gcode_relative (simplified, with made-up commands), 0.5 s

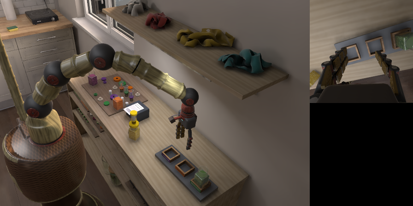R 577 -470 171, 0 -1 -100, -26 -97 0, 76. Base. Camera -130 -1107 1112, 50 63 -60, 79 -61 2

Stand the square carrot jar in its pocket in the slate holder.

G91 G1 X18.8 Y118.2 Z-1.1 A0.2 B-0.1 C-15.7 S76.2
